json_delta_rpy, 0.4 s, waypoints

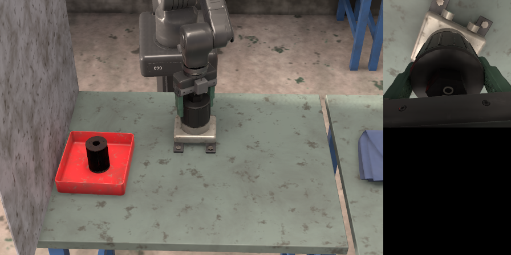R 531 29 103, 0 0 -100, -41 91 0, 83. Camera 1910 -61 1221, -76 4 -65, 6 100 -1

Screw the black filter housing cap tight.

{"arm": {"position": {"x": -0.2, "y": 0.0, "z": -0.1}, "rotation": {"roll": 0.0, "pitch": -0.2, "yaw": 7.3}, "grip": 0.88}}
